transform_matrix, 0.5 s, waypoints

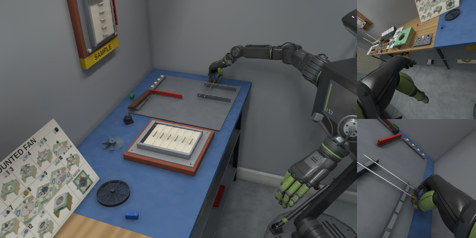R 220 -818 839, 7 -7 -100, 77 -64 10, 6, tips 14 32 124, 16 62 125, 7 43 74, -10 40 66, -22 39 59. L 440 250 1060, 0 0 -100, -100 0 0, 96, tips 15 12 123, 21 -106 124, 4 -106 125, -13 -107 122, -28 -104 102. Base. Camera 930 761 1744, -24 -79 -56, -95 31 -3
right matrix: 0.639 0.766 0.071 0.220 0.769 -0.636 -0.065 -0.818 -0.005 0.097 -0.995 0.839; gripper: 0.006; thumb: 0.014 0.032 0.124; index: 0.016 0.062 0.125; middle: 0.007 0.043 0.074; ring: -0.010 0.040 0.066; little: -0.022 0.039 0.059
left matrix: 0.000 -1.000 -0.002 0.440 -1.000 0.000 0.002 0.250 -0.002 0.002 -1.000 1.060; gripper: 0.096; thumb: 0.015 0.012 0.123; index: 0.021 -0.106 0.124; middle: 0.004 -0.106 0.125; ring: -0.013 -0.107 0.122; little: -0.028 -0.104 0.102
base: 0.000 0.000 0.000

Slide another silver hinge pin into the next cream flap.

right matrix: 0.639 0.766 0.071 0.220 0.769 -0.636 -0.065 -0.819 -0.005 0.096 -0.995 0.835; gripper: 0.005; thumb: 0.015 0.034 0.124; index: 0.016 0.061 0.125; little: -0.021 0.039 0.059
left matrix: 0.000 -1.000 -0.003 0.440 -1.000 0.000 0.001 0.250 -0.001 0.003 -1.000 1.060
